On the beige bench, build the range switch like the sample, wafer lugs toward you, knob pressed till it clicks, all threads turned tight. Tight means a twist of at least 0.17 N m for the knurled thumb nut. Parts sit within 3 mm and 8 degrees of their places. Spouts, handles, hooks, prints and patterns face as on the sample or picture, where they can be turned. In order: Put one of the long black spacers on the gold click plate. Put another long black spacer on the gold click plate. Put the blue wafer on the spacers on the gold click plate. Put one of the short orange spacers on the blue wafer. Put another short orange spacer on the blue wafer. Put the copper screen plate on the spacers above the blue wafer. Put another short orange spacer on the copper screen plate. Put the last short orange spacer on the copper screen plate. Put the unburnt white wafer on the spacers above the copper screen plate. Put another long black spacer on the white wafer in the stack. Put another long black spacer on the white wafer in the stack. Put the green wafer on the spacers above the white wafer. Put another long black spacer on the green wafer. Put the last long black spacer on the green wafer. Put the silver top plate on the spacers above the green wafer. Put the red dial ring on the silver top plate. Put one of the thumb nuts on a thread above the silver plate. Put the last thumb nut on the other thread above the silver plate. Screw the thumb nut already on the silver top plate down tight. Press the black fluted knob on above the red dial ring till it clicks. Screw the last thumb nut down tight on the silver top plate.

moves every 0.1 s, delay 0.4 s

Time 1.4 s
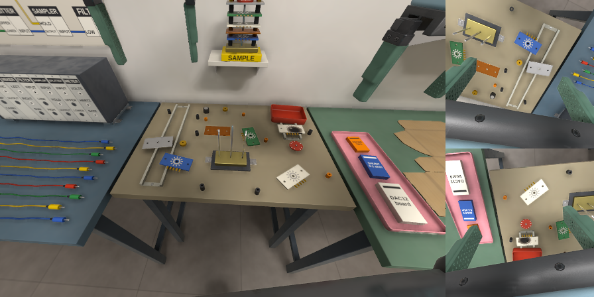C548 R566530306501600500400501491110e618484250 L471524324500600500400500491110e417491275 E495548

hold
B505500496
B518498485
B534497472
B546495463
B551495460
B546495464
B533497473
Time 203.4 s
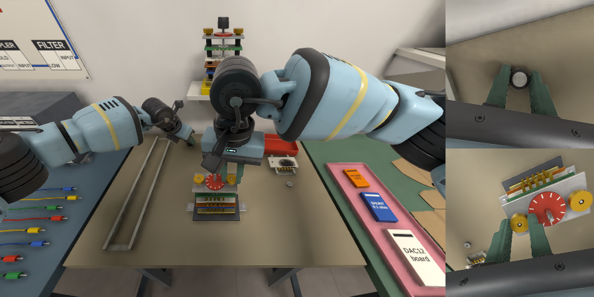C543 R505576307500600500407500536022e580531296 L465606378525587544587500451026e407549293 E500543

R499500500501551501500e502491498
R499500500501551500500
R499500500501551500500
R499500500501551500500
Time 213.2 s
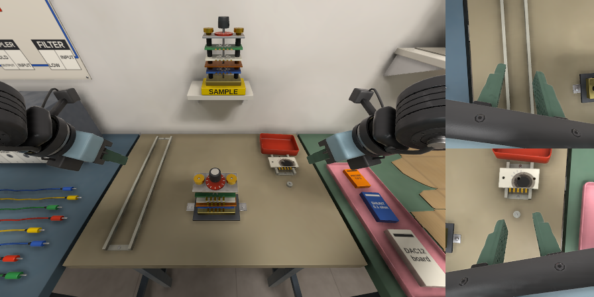C543 R560572321487587548596500526035e634530257 L431572320513587548597500474038e361534249 E500543

hold
hold
hold
hold
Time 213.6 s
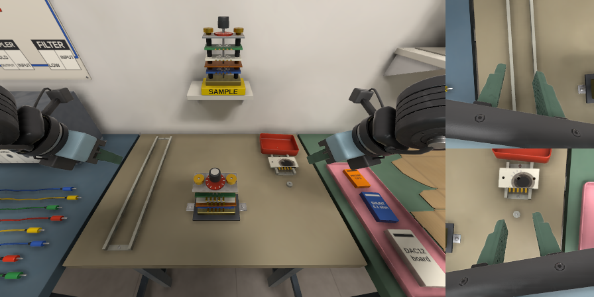C543 R560572321487587548597500526035e634530257 L429572320513587548597500475038e361534249 E500543

hold
hold
hold
hold
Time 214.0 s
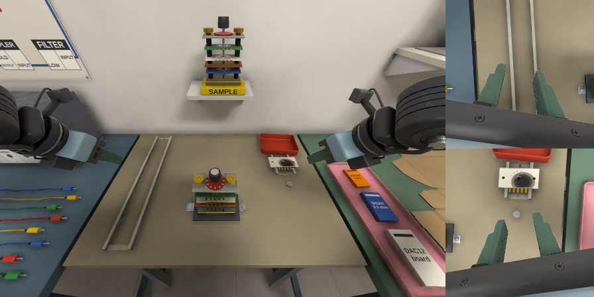C543 R560572321487587548596500526035e634530257 L429572320512587548597500475038e361534249 E500543

hold
hold
hold
hold
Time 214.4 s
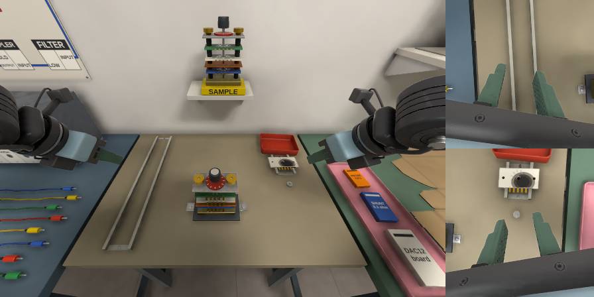C543 R560572321487587548596500526035e634530257 L429572320512587548597500475038e361534249 E500543

done
